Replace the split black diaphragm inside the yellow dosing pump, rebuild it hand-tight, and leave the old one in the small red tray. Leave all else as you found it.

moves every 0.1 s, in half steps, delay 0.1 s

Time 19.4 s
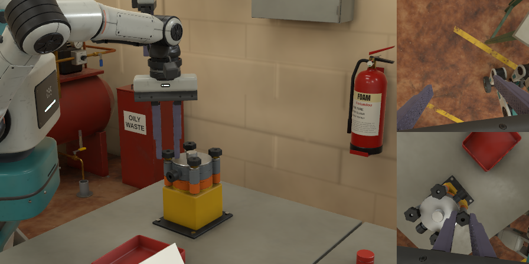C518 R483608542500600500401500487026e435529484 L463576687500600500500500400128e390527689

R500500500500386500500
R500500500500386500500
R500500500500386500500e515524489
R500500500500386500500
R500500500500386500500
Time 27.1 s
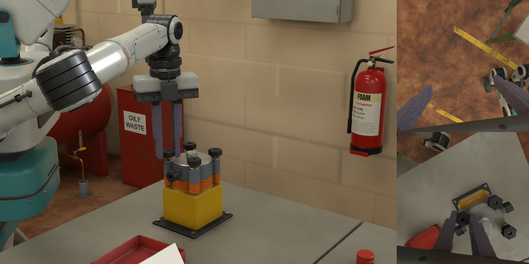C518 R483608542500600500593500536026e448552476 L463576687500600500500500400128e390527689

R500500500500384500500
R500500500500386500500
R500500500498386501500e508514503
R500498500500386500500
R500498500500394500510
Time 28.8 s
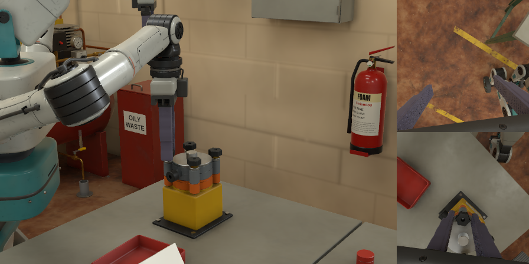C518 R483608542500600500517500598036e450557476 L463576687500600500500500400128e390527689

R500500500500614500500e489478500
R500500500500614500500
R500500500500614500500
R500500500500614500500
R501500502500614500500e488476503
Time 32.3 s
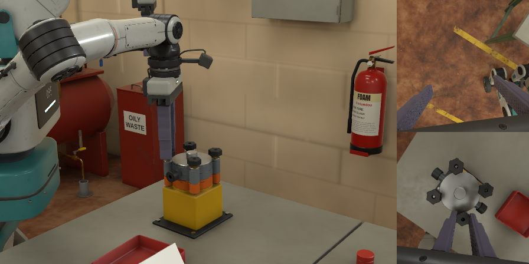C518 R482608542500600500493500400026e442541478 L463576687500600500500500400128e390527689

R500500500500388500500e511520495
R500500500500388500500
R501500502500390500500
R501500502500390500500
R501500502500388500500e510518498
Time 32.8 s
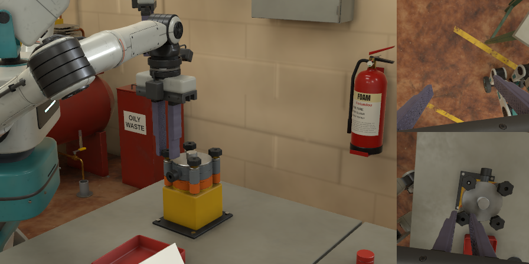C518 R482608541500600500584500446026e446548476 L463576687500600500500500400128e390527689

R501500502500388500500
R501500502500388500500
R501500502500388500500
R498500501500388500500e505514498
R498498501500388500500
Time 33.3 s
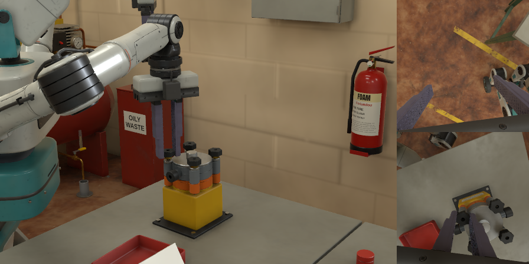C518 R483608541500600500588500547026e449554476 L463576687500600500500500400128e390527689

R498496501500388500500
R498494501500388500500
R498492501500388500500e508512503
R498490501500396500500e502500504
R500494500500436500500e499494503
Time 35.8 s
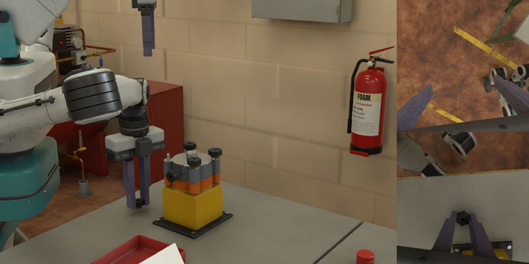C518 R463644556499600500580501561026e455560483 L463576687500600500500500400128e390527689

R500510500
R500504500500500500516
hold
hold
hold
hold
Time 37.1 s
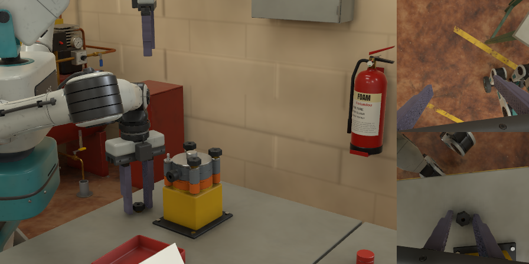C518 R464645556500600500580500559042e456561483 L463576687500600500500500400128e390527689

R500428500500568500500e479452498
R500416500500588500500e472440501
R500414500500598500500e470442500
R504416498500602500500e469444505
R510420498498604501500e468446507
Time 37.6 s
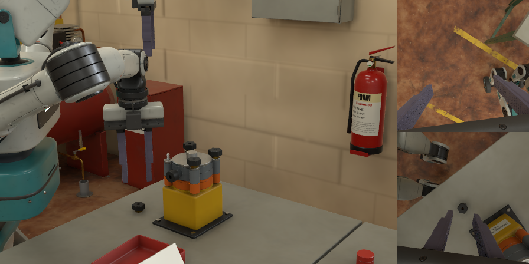C518 R464625556500600500600500500042e449548482 L463576687500600500500500400128e390527689

R520428496500604500500e471454509
R532438493500602500500e474460510
R541452488500602500500e479466512
R551466486500602500500e485474515
R563478483500602500500e491480519
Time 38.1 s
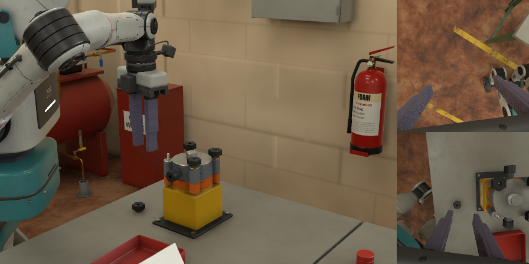C518 R470606554500600500555500417042e442536484 L463576687500600500500500400128e390527689

R573484481500602500500e498484525
R581490480500602500500
R584492478499602498500
R584494478499604498500
R582494479499602498500
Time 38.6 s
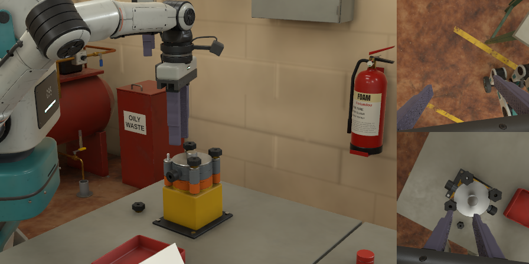C518 R491602549500600500461500408042e442532491 L463576687500600500500500400128e390527689

R573496481499590498500
R556502484499574498500e522516525
R531518491499548498500e518518507
R512534497500524500500
R502538499
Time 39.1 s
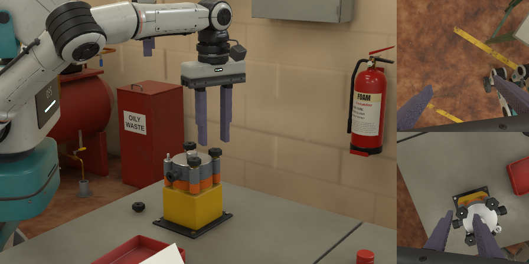C518 R507602544500600500408500460042e448536499 L463576687500600500500500400128e390527689

R500532500
R500518500
hold
hold
hold
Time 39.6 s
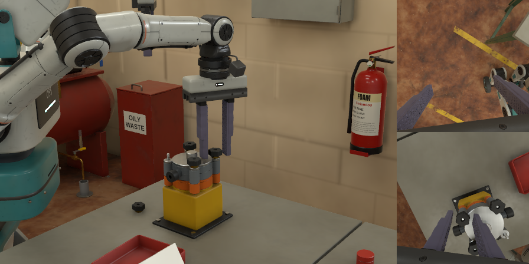C518 R508609544500600500407500464042e449538498 L463576687500600500500500400128e390527689

hold
R500500500500502500460
R500500500500502500460
R500500500500500500460
hold
R500500500500500500460
hold
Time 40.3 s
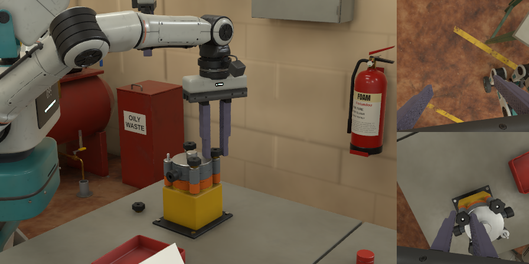C518 R508609544500600500407500464026e449538498 L463576687500600500500500400128e390527689

R500500500500492500500
R500500500500454500500
R500500500500414500500
R500500500500396500500
R500500500500392500500
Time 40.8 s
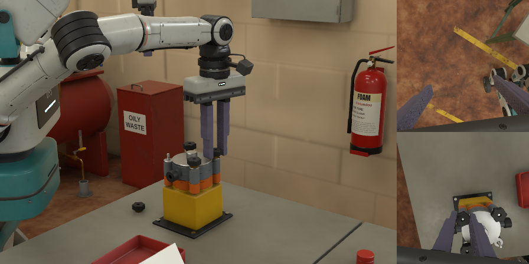C518 R508609544500600500424500435026e450540496 L463576687500600500500500400128e390527689

R500500500500392500500e508514492
R500500500500392500500
R500500500500392500500
R500500500500392500500
R500500500500392500500
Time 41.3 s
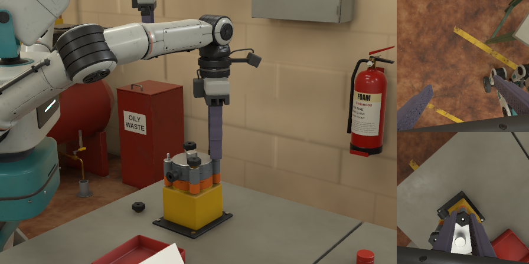C518 R508609544500600500516500401026e452545494 L463576687500600500500500400128e390527689

R500500500500392500500e505512496
R500500500500392500500
R500500500500392500500
R500500500500392500500
R500500500500392500500
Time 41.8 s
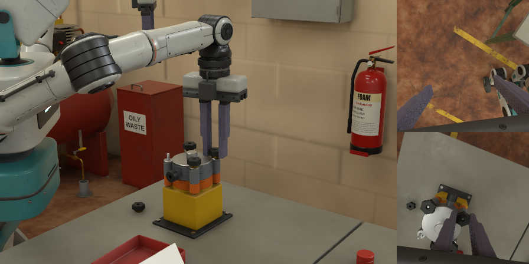C518 R508609544500600500593500463026e454549492 L463576687500600500500500400128e390527689

R500498500500392500500e506510499
R500498500500392500500
R500498500500392500500
R500498500500392500500
R500498500500392500500
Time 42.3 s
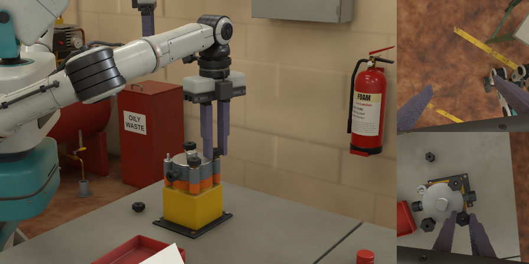C518 R508609544500600500579500561026e456553491 L463576687500600500500500400128e390527689

R500498500500390500500e503506501
R500498500500390500500
R500498500500400500510
R500498500500438500500
hold
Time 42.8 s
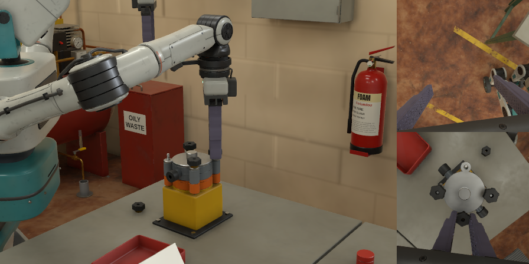C518 R508609544500600500490500600026e457556490 L463576687500600500500500400128e390527689

hold
hold
hold
hold
R500502500500548500500
R500502500500596500500
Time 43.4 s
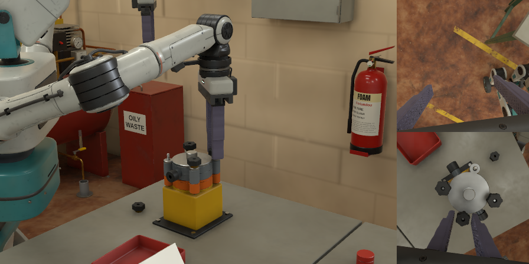C518 R508609544500600500486500599036e457556491 L463576687500600500500500400128e390527689

R498500501500612500500e495482502
R500498500500614500500
R500498500500614500500
R501500502500614500500
R501500502500614500500
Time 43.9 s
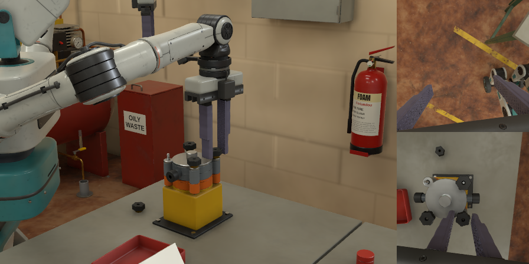C518 R508609544500600500580500560036e456553491 L463576687500600500500500400128e390527689

R500500500500614500500e492482501
R499500498502616499500
R500500500501614497500
R500500500500614500500
R501498502500614500500e491480510
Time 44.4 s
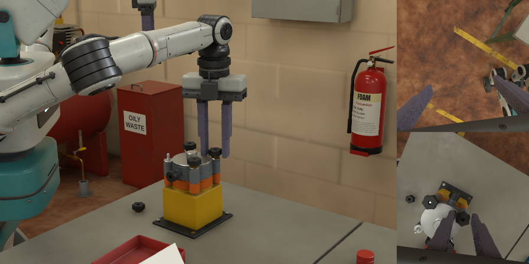C518 R508609544500600500590500457036e454549492 L463576687500600500500500400128e390527689

R500500500500614500500
R500500500500614500500
R500500500500614500500
R500500500500614500500
R500500500500614500500e489478509
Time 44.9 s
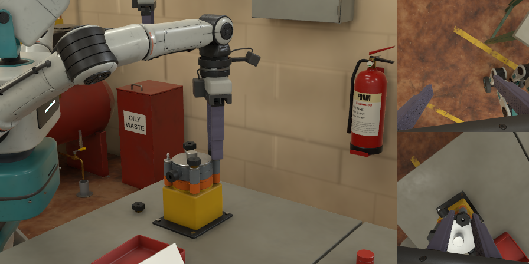C518 R508609544500600500503500400036e452545494 L463576687500600500500500400128e390527689

R500500500500614500500
R500498500499616498500
R500500500500614500500
R500500500500614500500
R500500500500614500500e494490507
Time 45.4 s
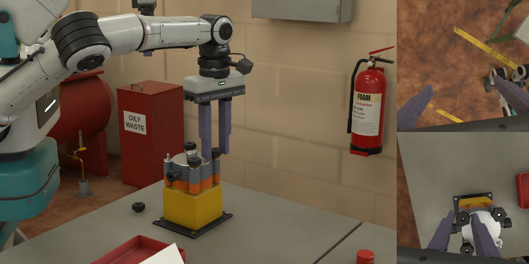C518 R508609544500600500413500451036e450539497 L463576687500600500500500400128e390527689

R500500500500614500500
R500500500500606500464
R500500500500566500500
R500500500500524500500
hold
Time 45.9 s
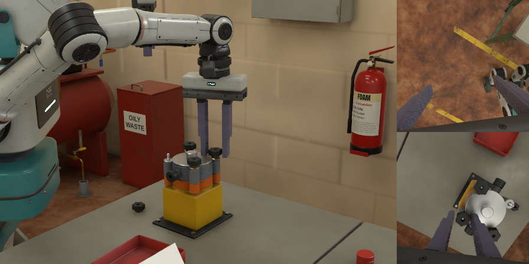C518 R508609544500600500405500533036e448536499 L463576687500600500500500400128e390527689

hold
hold
R500500500500490500500
R500500500500450500500
R500498500500408500500
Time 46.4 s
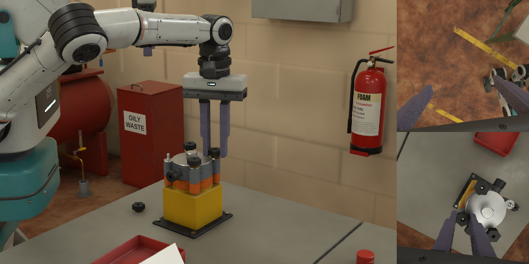C518 R508609544500600500403500525026e448536499 L463576687500600500500500400128e390527689

R500498500500390500500
R500498500500386500500
R500498500500386500500
R500498500500386500500
R500498500500386500500e508514492
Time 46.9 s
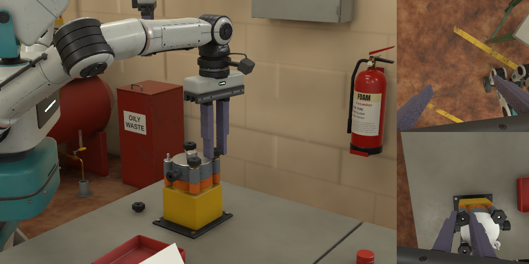C518 R508609544500600500430500429026e451542495 L463576687500600500500500400128e390527689

R500498500500386500500
R500498500500386500500
R500498500500386500500
R500498500500386500500
R500498500500384500500
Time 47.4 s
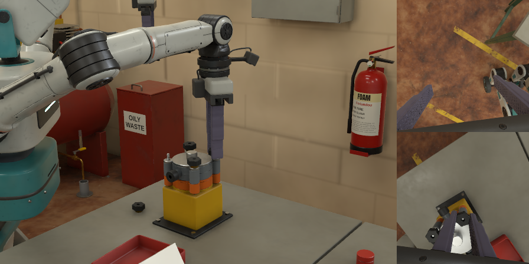C518 R508609544500600500530500405026e453547492 L463576687500600500500500400128e390527689

R500498500500384500500e504510500
R500498500500386500500
R501498502500386500500
R501498502500386500500
R500498500500386500500
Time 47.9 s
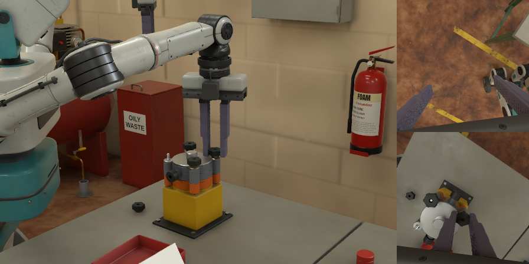C518 R508609544500600500599500483026e455551491 L463576687500600500500500400128e390527689

R500498500500386500500
R500498500500384500500e504508500
R500498500500384500500
R500498500500386500500
R500498500500386500500
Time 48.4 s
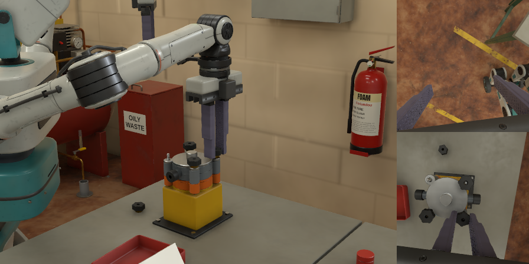C518 R508609544500600500560500580026e457555491 L463576687500600500500500400128e390527689

R500498500500386500500
R500498500500394500510e503504501
R500498500500434500500
R500498500500476500500
hold
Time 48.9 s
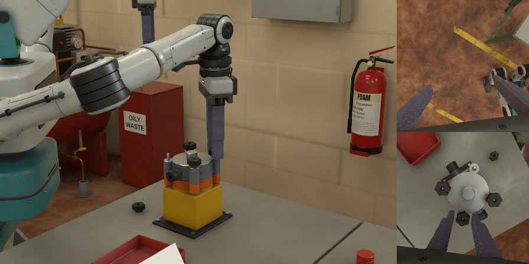C518 R508608544500600500481500598036e457557491 L463576687500600500500500400128e390527689

hold
hold
R498502501500550500500
R498500501500598500500
R500500500500612500500
R500500500500614500500
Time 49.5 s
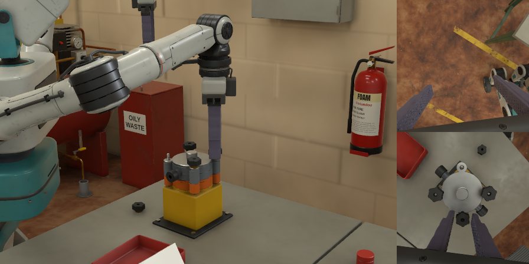C518 R508608544500600500517500599036e457556491 L463576687500600500500500400128e390527689

R500500500500616500500e495484502
R500500500500614500500
R500500500500614500500
R500500500500614500500
R501500502502614499500e492482501
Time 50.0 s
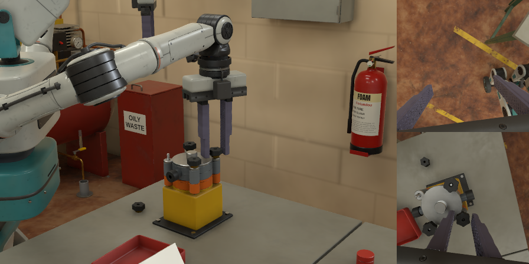C518 R508609544500600500595500531036e456553491 L463576687500600500500500400128e390527689

R500500500500614500500
R500500500500614500500
R500500500500614500500
R500500500500614500500
R500500500499614498500
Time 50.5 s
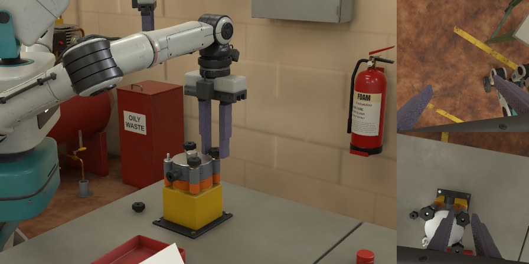C518 R508609544500600500571500430036e454549492 L463576687500600500500500400128e390527689

R500500500499614498500e489478505
R500500500500616500500
R500500500500616500500
R500500500500614500500
R500500500502614499500e489478509
